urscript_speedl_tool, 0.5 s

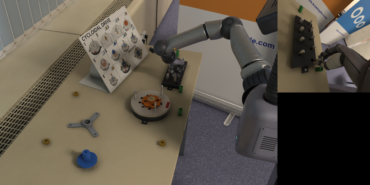R 174 823 1210, 0 100 0, 88 0 48, 5, tips 13 30 104, 21 48 106, 5 47 105, -8 35 50. Base. Camera 903, 0 61 79, 100 0 0

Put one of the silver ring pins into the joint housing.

speedl(in_tool([-0.051, -0.195, -0.050, -0.01, 0.00, -0.21]), a=5)
rq_move(255)
set_thumb([0.000, 0.000, 0.000])
set_index([-0.001, -0.002, -0.001])
set_middle([0.000, 0.000, 0.000])
set_ring([0.000, 0.002, -0.002])
set_base([0.000, 0.000, 0.000])
